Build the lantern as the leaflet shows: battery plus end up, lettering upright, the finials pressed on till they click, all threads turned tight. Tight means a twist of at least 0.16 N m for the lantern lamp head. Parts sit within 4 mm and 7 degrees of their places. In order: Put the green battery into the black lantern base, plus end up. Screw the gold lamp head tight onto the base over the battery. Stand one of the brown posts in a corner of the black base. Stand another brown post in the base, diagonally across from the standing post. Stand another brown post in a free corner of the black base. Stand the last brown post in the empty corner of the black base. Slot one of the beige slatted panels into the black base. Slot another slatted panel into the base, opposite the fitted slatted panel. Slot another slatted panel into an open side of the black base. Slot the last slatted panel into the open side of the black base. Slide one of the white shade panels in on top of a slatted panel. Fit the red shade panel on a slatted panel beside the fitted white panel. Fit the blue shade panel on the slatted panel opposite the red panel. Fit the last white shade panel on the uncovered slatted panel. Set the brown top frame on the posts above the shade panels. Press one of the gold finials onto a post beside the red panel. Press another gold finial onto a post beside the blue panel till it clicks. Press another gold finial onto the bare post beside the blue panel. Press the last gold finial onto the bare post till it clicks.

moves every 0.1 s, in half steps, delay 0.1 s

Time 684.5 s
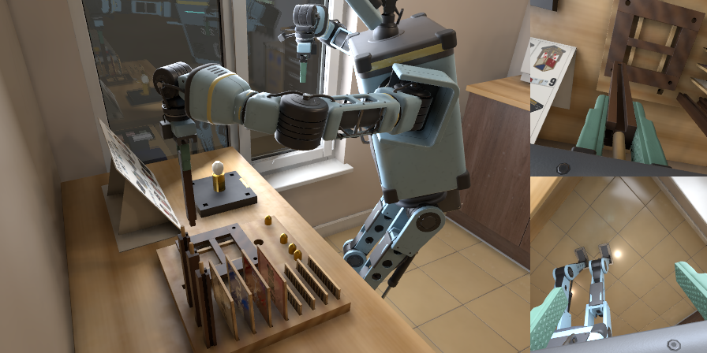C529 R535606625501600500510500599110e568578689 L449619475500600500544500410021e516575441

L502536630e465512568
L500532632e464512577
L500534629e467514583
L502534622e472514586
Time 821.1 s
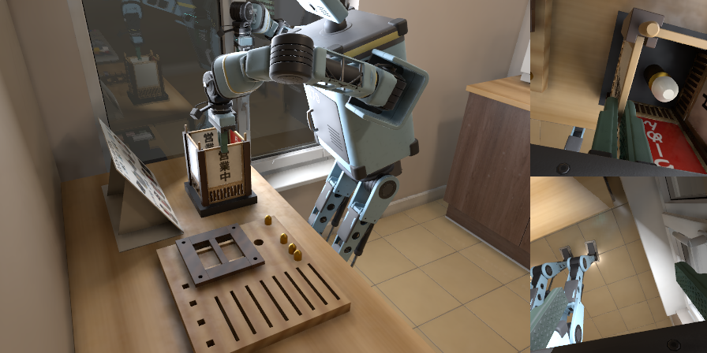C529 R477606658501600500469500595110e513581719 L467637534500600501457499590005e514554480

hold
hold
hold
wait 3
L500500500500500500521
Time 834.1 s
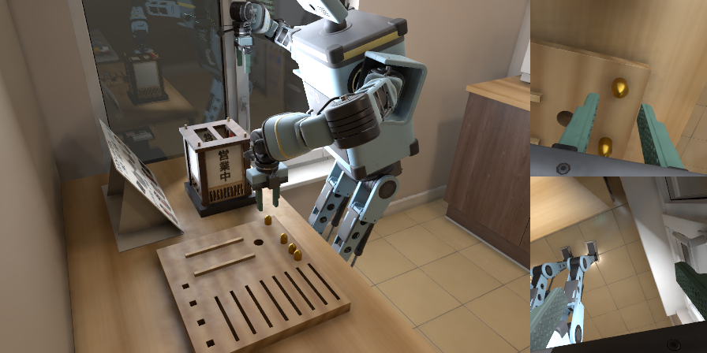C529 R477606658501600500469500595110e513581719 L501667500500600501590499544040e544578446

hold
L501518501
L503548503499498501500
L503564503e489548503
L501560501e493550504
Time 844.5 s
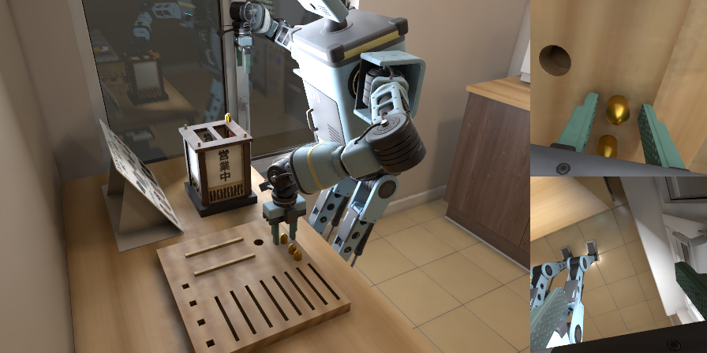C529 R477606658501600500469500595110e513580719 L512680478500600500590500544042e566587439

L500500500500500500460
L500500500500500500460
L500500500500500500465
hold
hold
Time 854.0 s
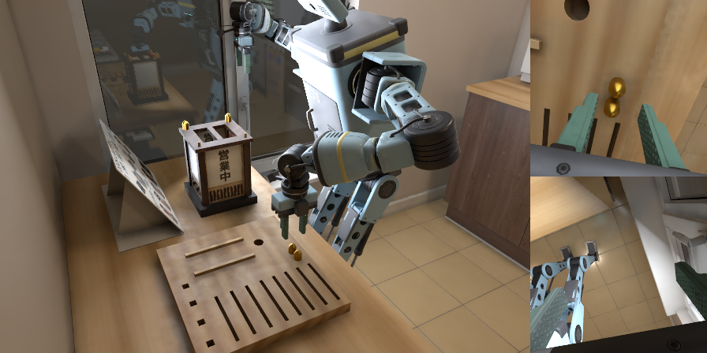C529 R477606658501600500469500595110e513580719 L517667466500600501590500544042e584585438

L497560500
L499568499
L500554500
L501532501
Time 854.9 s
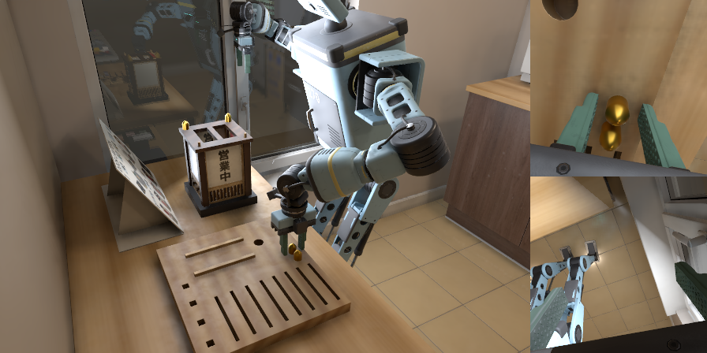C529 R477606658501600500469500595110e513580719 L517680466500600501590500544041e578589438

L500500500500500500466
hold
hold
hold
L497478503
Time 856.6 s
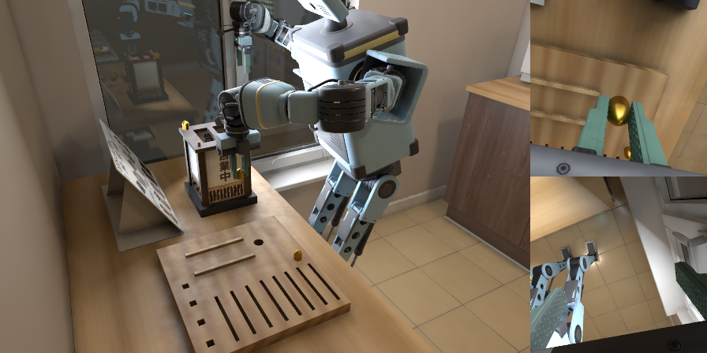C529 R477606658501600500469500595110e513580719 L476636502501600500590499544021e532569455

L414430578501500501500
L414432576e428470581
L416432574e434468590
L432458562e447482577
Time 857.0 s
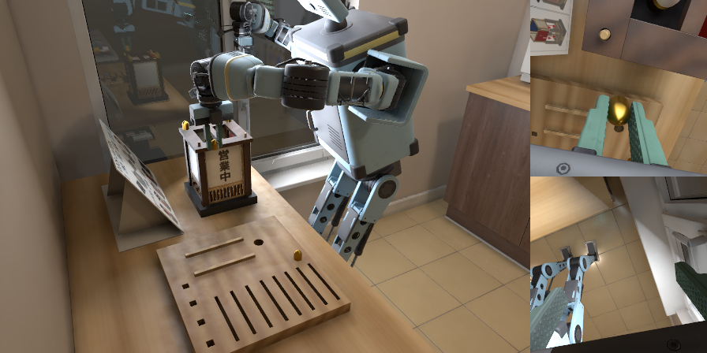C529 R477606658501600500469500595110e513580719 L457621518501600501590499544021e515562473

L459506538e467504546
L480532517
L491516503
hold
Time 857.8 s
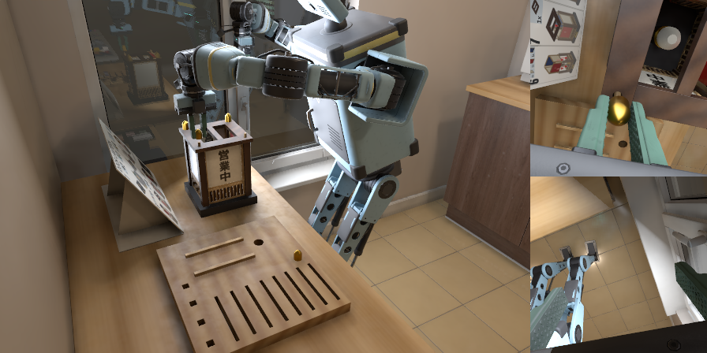C529 R477606659501600500469500595110e513580719 L449622526500600501590500544021e510564479

L499510499
L499510499
L500512500
L501512501
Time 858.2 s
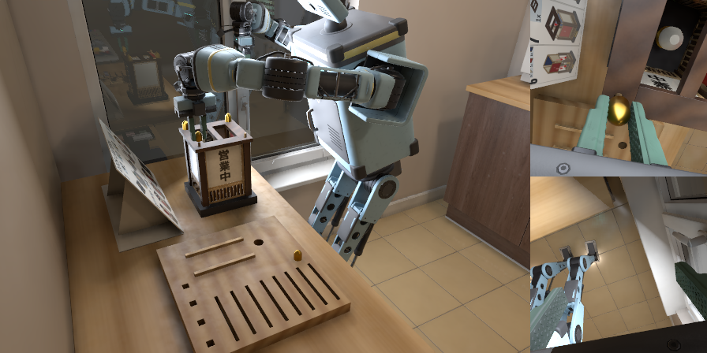C529 R477606658501600500469500595110e513580719 L449624526500600501590500544021e510565479

L500512500
L500512500
L500512500
L500510500
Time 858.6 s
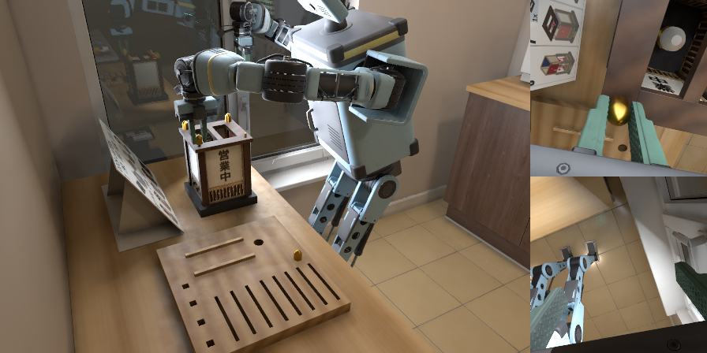C529 R477606658501600500469500595110e513580719 L449626526500600501590499544021e510566479

L500510500
L500510500
L500514500
L500518500
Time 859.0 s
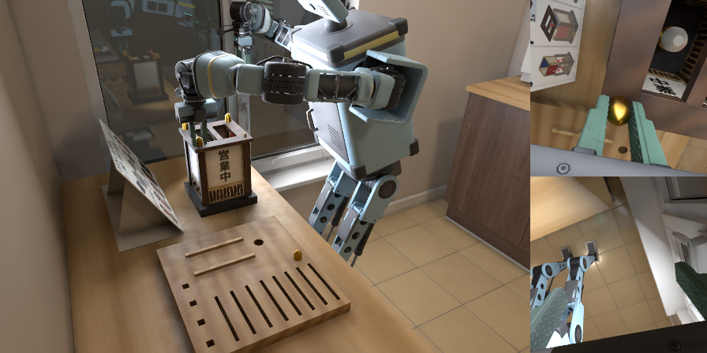C529 R477606658501600500469500595110e513580719 L449628526500600501590500544021e510567478

L500522500
L500528500
L499500499500500500500
hold
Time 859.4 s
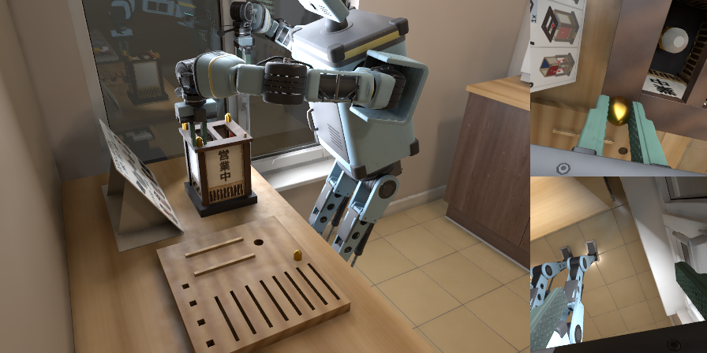C529 R477606659501600500469500595110e513580719 L449628526499600501590500544021e510568478

hold
L501500501
hold
hold
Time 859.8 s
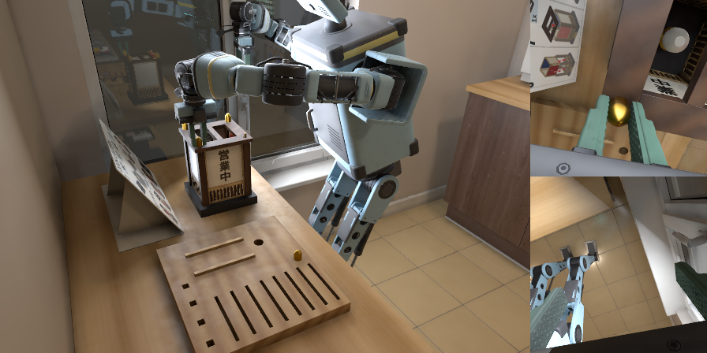C529 R477606658501600500469500595110e513580719 L449628526499600501590500544021e510568478

hold
L500500500500500497510
L503500500500500497509
hold
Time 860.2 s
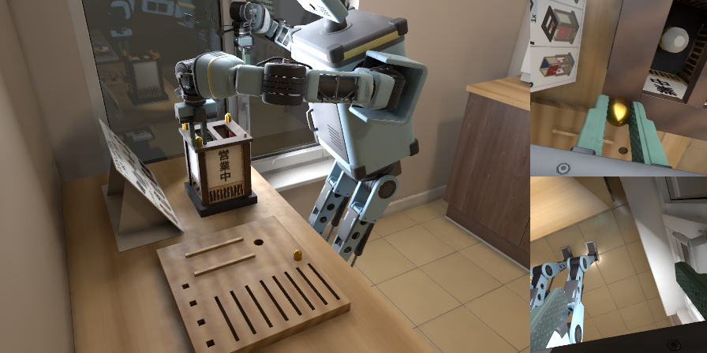C529 R477606658501600500469500595110e513580719 L449628526500600501590499544031e510568479

hold
L499498499
L499482499
L500464500
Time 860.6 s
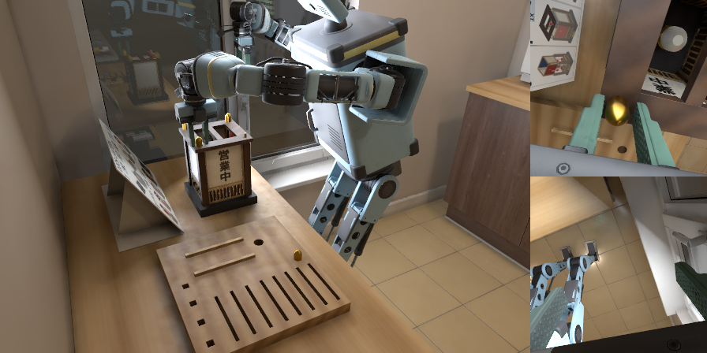C529 R477606658501600500469500595110e513580719 L449627526501600501590499544030e510567478

L501460501
L501466501
L500482500
hold
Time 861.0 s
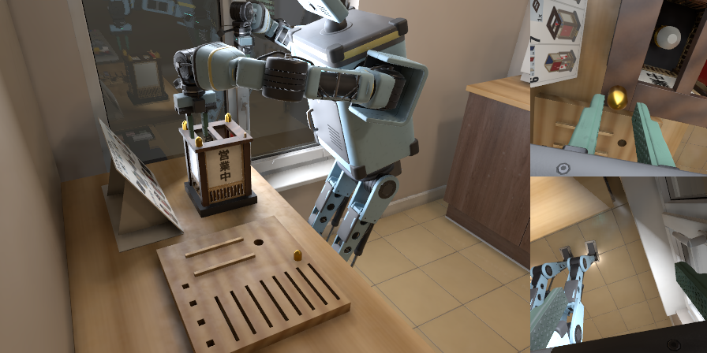C529 R477606658501600500469500595110e513580719 L449620526500600501590499544030e510564479

hold
L500500500
L500500500500500500470
L500504500
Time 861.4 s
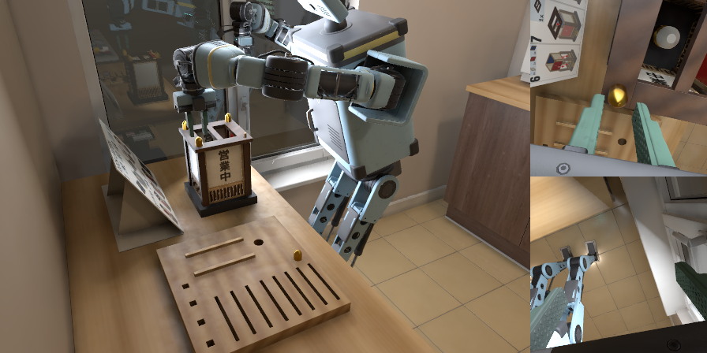C529 R477606658501600500469500595110e513580719 L449620526500600501590499544026e510564479

L500510500
L500512500
L500512500
L500512500
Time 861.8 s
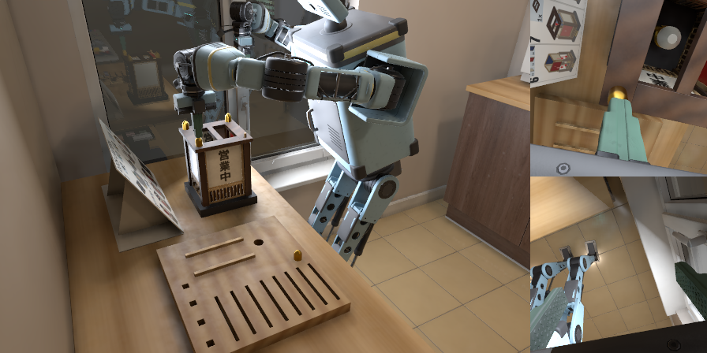C529 R477606658501600500469500595110e513580719 L449621526500600501590499544000e510565479

L500516500e500500500
L500520500
L500526500
L501530499
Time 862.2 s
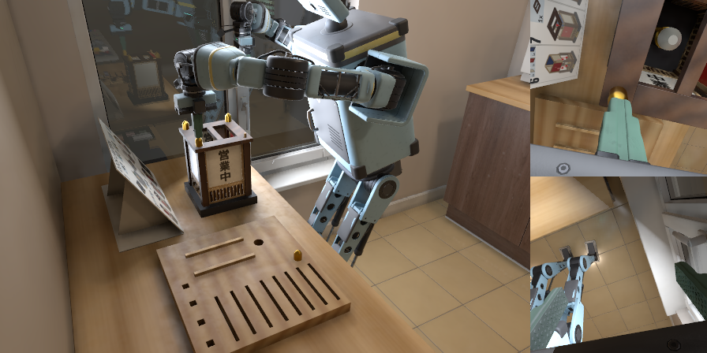C529 R477606659501600500469500595110e513580719 L449621526499600501590500545000e510564479

L501536499
L500538497
L499502499500500500500
L499502499500500497500
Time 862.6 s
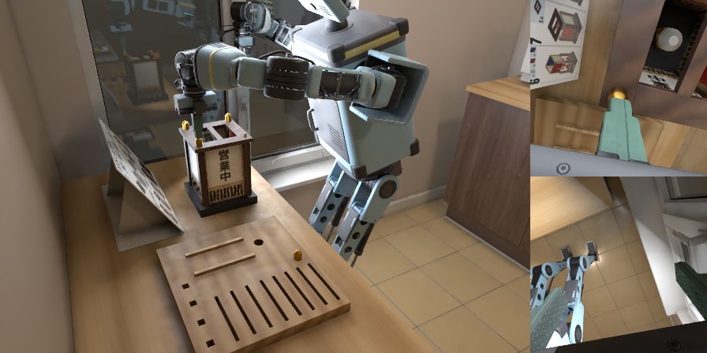C529 R477606659501600500469500595110e513581719 L449622526499600501590500545000e510565479

R496498499
hold
hold
hold
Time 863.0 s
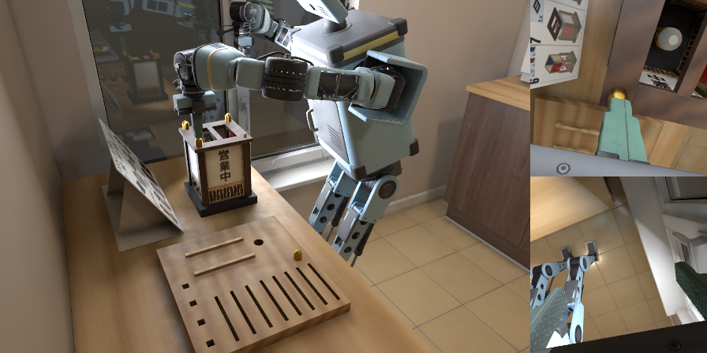C529 R477606658501600500469500595110e513581719 L449622526500600501590500545000e510565479

hold
L509466494500500500540
L520438483500500500540
L547468457500500500540e541478451
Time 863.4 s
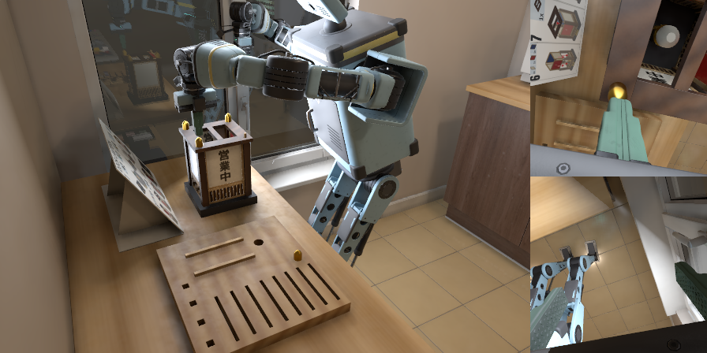C529 R476606658501600500469500595110e513581719 L451615524500600501590500545013e512562477

L574526430500500500529e562504417
L586560416e573524406
L586570416e577534413
L584570420e581534423
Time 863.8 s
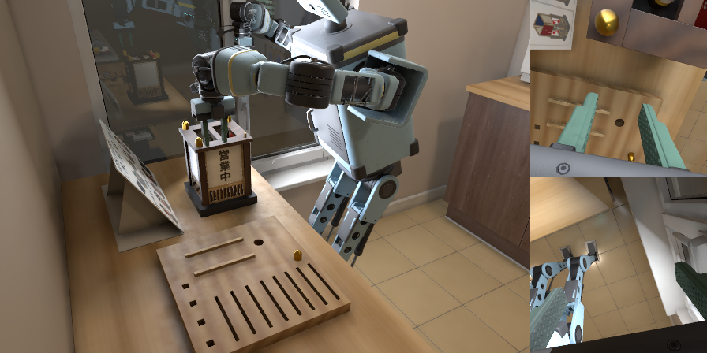C529 R477606658501600500469500595110e513581719 L466622510499600501590500545042e523563463

L584570420
L586572419500502497500
L584570420
L584572420499500499500
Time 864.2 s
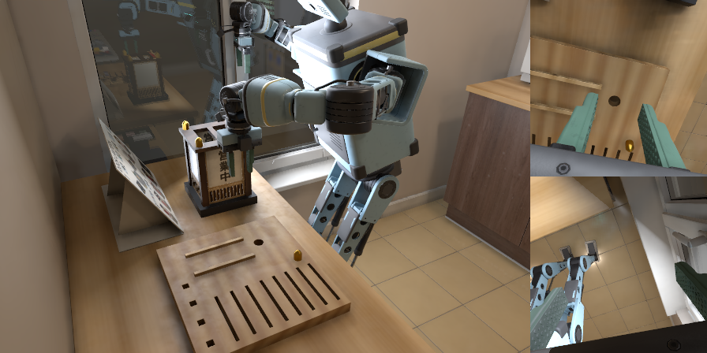C529 R477606658501600500469500595110e513580719 L487639491500600501590500544042e548574445

L586572419e605534461
L587570420e605530473
L586568422
L584570420
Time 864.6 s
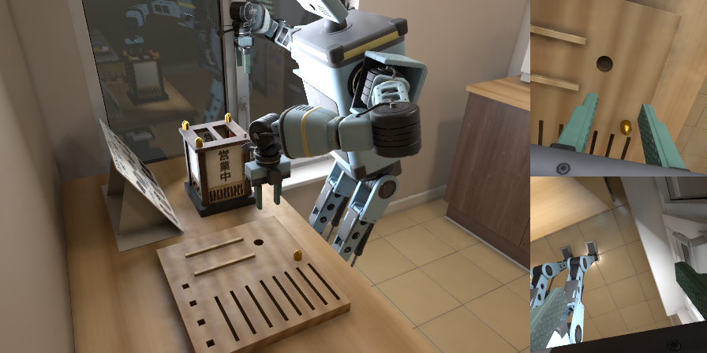C529 R477606658501600500469500595110e513581719 L503653476500600501590500544042e565580439

L581570423
L566554438
L546536458
L523520478499500499500
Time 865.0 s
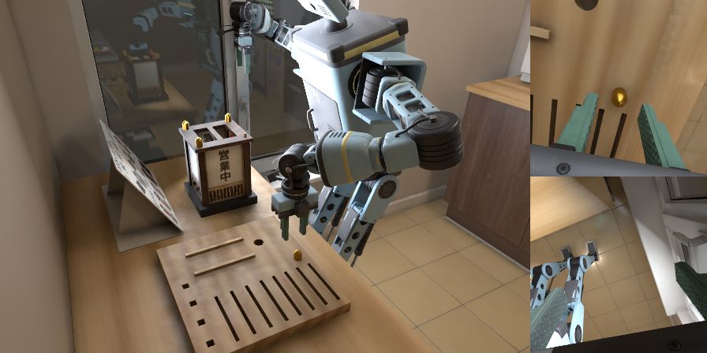C529 R477606658501600500469500595110e513580719 L519666461499600501590500544042e589586438

L507506493
L500500500
hold
L500506500
L499530499
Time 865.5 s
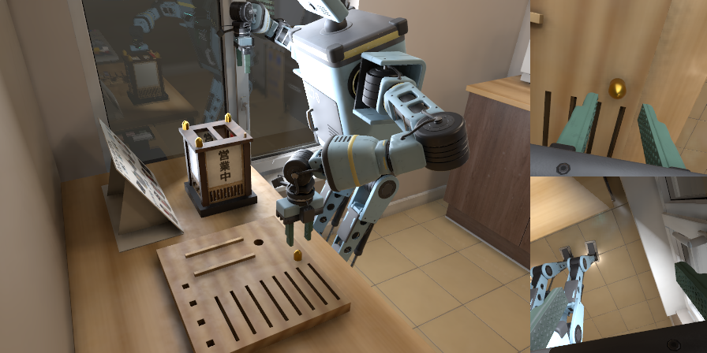C529 R477606658501600500469500595110e513580719 L520667460500600500590500544042e589586438

L499556499
L500564500
L500552500
L500530500
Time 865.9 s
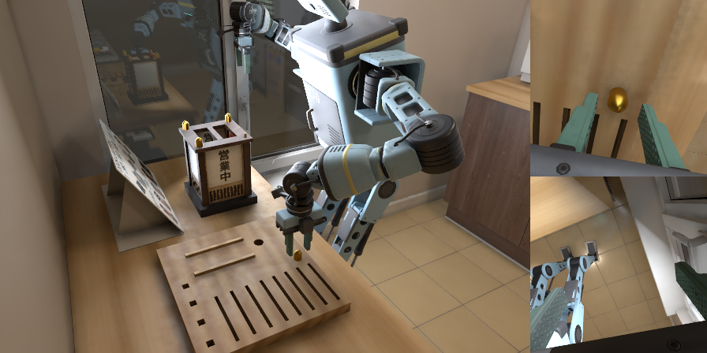C529 R477606658501600500469500595110e513580719 L520678460500600501590500544042e585589438

L500510500
hold
hold
L500500500500500500460
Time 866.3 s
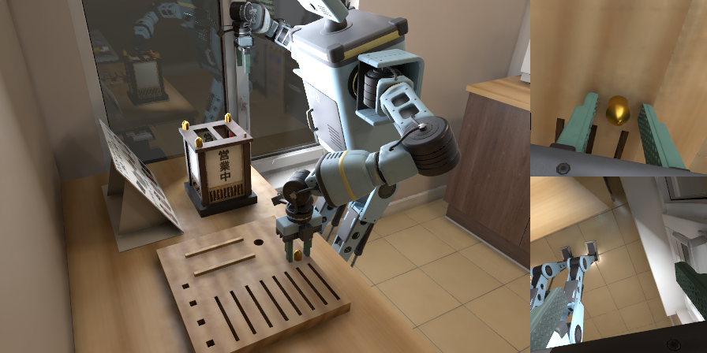C529 R477606658501600500469500595110e513580719 L520680460500600500590500544042e584589438

L500500500500500500460
L500500500500500500463
hold
hold
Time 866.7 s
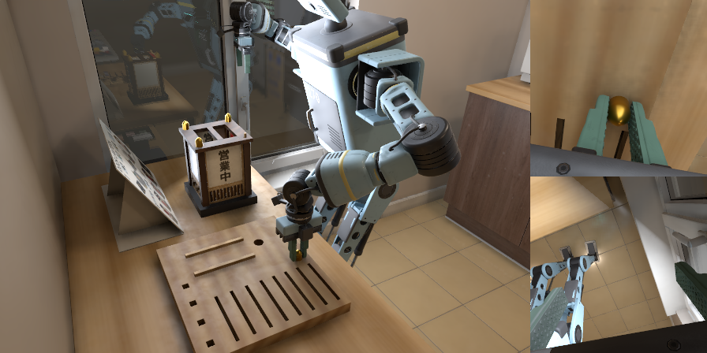C529 R477606658501600500469500595110e513580719 L520680460500600500590500544021e584589438

hold
L499480504
L497442508
L487416530
L471410562e475474497
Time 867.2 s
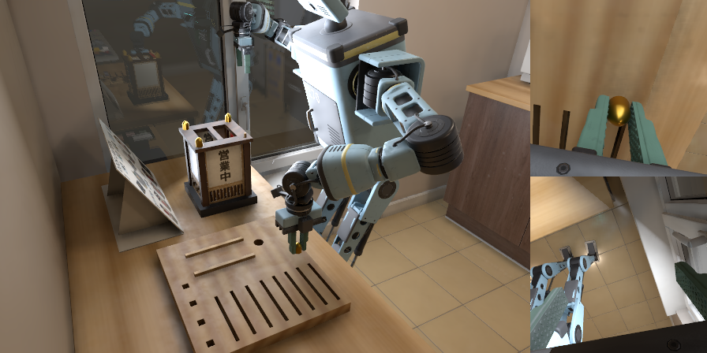C529 R477606658501600500469500595110e513580719 L519670462500600500590500544021e586587438

L458414589
L452422600
L451430607
L452432608
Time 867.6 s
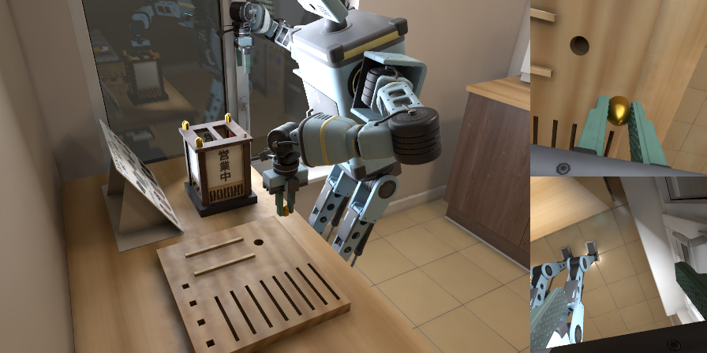C529 R477606658501600500469500595110e513580719 L510653483500600500590500544021e569581438

L454430607e391458526
L452430608501500501500e392452536
L451430607e393456546
L452430608e396452557
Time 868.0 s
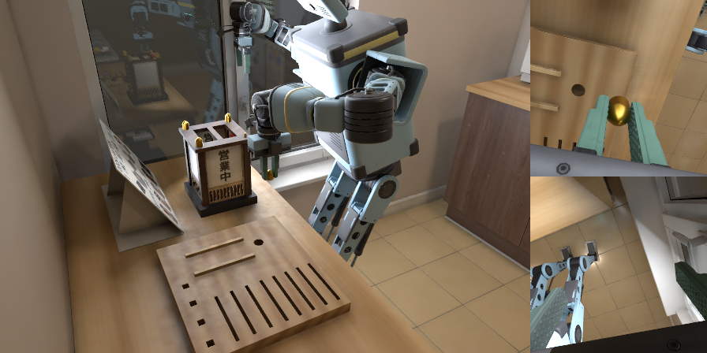C529 R477606658501600500469500595110e513580719 L501640503500600500590500544021e552574443

L454432607e402452566
L451428607e412450573
L455432606e419454580
L454432604e428454584
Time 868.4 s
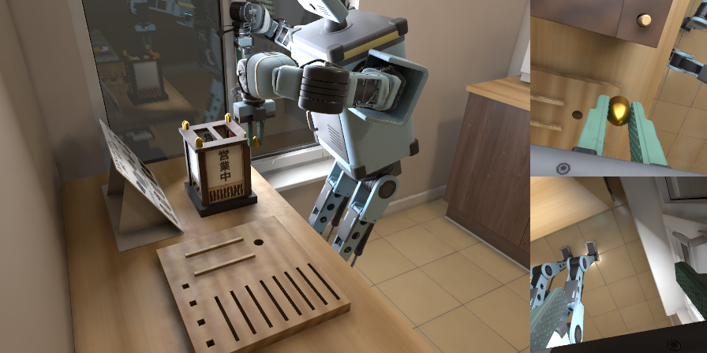C529 R477606658501600500469500595110e513580719 L489623529500600500590500544021e526561462

L464462586503500500500
L477504554
R501500499 L490530521
L496520504
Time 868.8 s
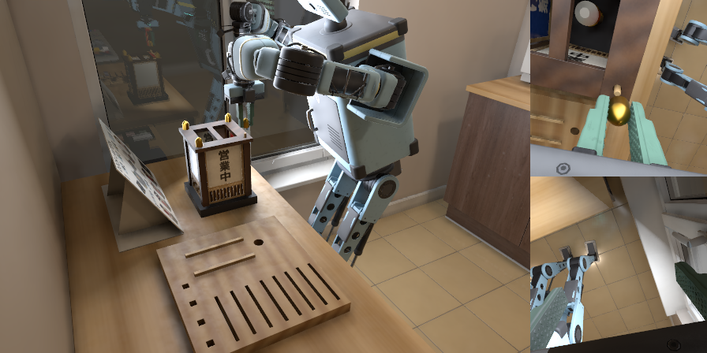C529 R477606659501600500469500595110e513580719 L484621542501600501590499544021e517560472

hold
L500500500
hold
L500504500
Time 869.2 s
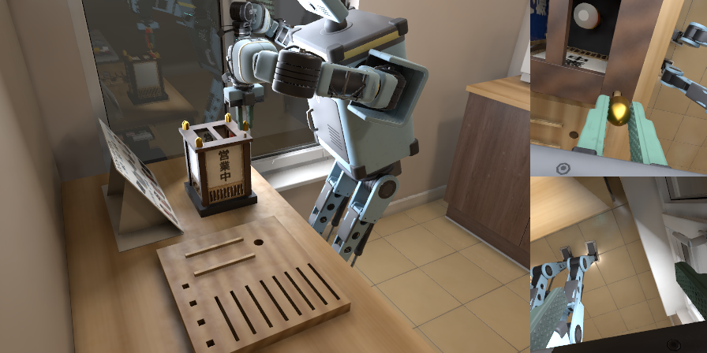C529 R477606658501600500469500595110e513580719 L484622542500600501590499544021e517560472

L499508499
L499510499
L499510501
L500510500
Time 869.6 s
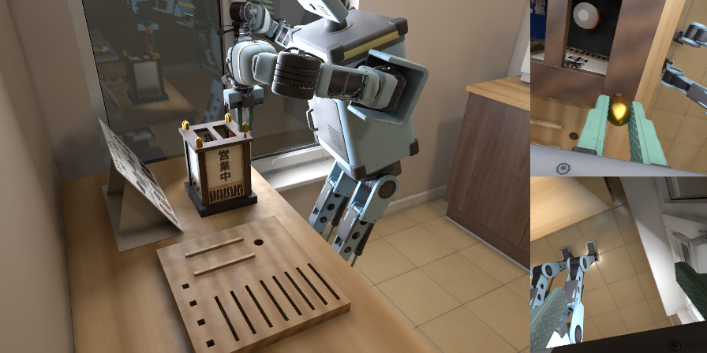C529 R477606658501600500469500595110e513580719 L483623542500600501590499544021e516561472

L500512500
L500512500
L500510500
L500510500
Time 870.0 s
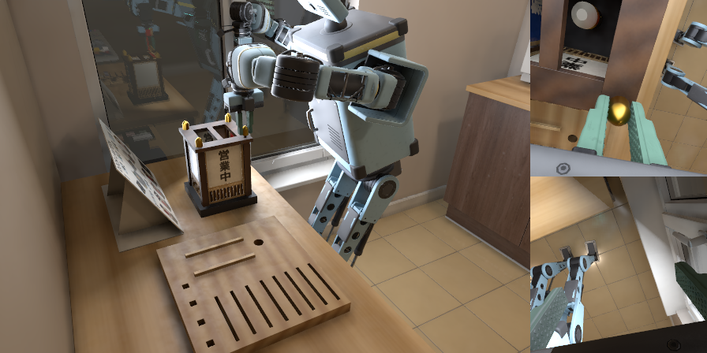C529 R477606658501600500469500595110e513580719 L483626542501600501590499544021e516563472

L500512500
hold
hold
L500500500
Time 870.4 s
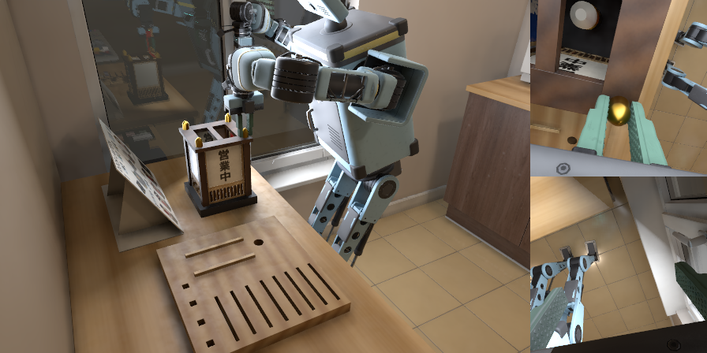C529 R477606658501600500469500595110e513580719 L483627542500600501590499544021e516563472

hold
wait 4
L500500500500500500510
hold
hold
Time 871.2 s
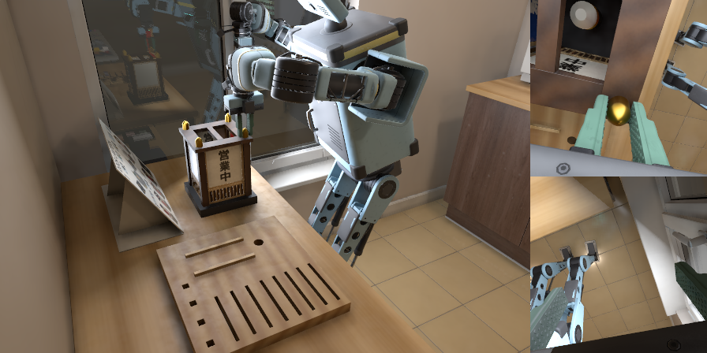C529 R477606658501600500469500595110e513580719 L483627542501600501590499544031e515563472

hold
L500494500
L500478500
L500464500
L500462500
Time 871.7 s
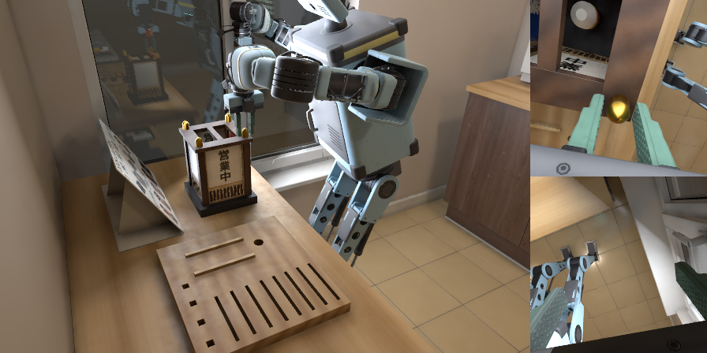C529 R477606658501600500469500595110e513580719 L483624542501600501590499544031e516562472

L500470500
hold
L500496500
hold
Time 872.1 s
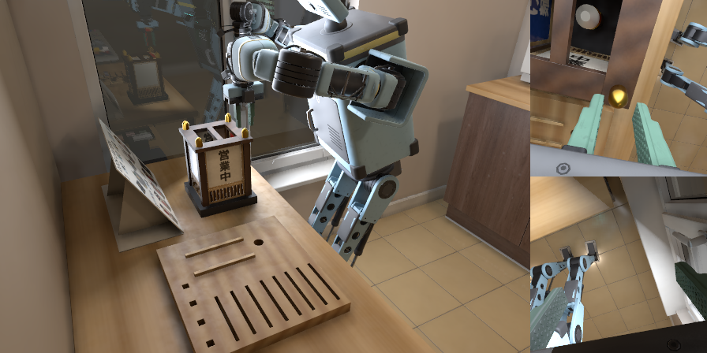C529 R477606658501600500469500595110e513580719 L483619542500600501590499544031e517560472

hold
L500502500500500500469
L500506500
L500510500
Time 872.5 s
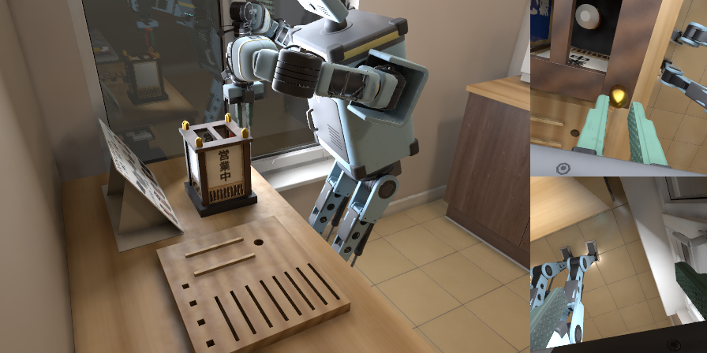C529 R477606658501600500469500595110e513580719 L483620542500600501590499544007e517560472

L500512500
L500512500
L500512500
L500516500
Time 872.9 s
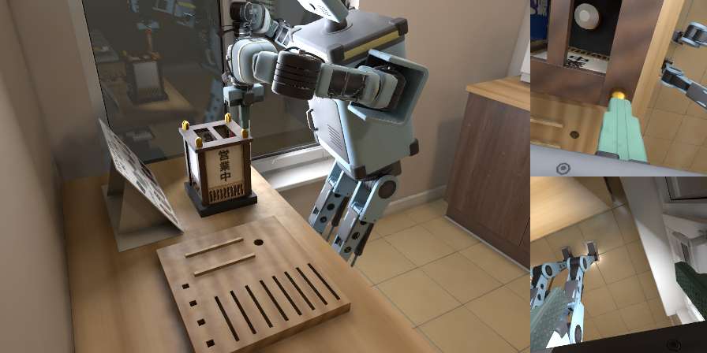C529 R477606658501600500469500595110e513580719 L483621542500600501590499544000e516561472

L500522500
L500526500
L501530499
L500534497
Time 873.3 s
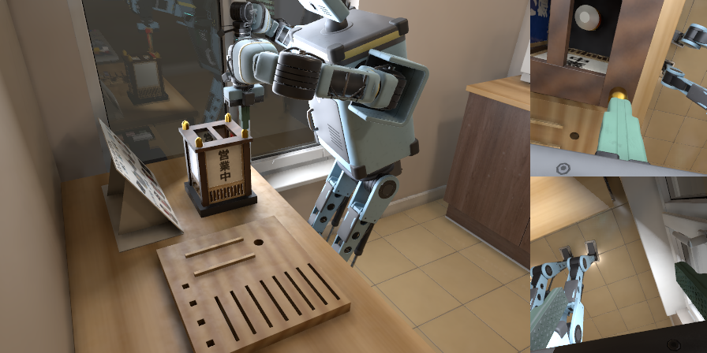C529 R477606658501600500469500595110e513580719 L483621542499600502590500544000e516561472

L499500499499500499500
hold
L497502500
hold
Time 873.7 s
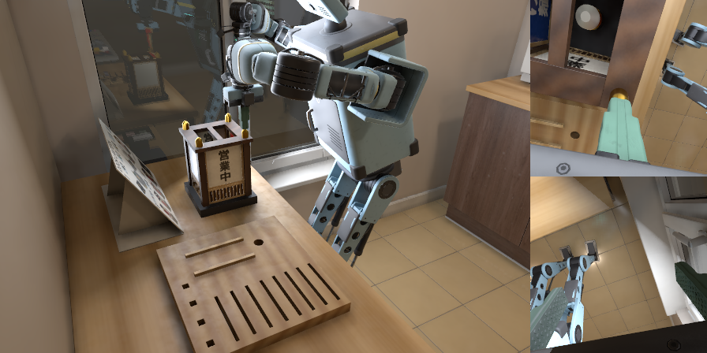C529 R477606658501600500469500595110e513580719 L483621542500600501590500544000e516561472

hold
hold
hold
L504472499500500497540
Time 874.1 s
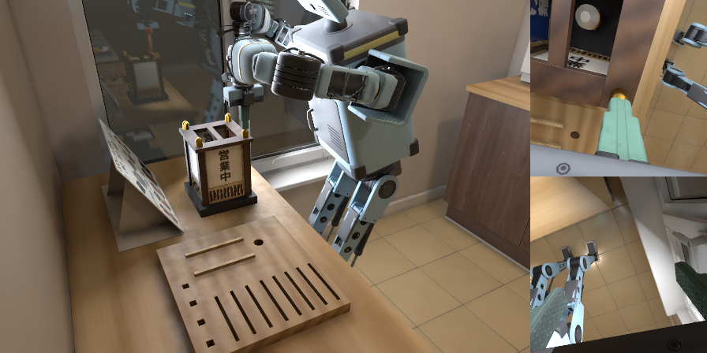C529 R477606658501600500469500595110e513580719 L483621542500600501590500544000e516561472

R500502500 L510444499500500497540
L528428495500500500540
L550432491500500500531e531462483
L565440486e543460472
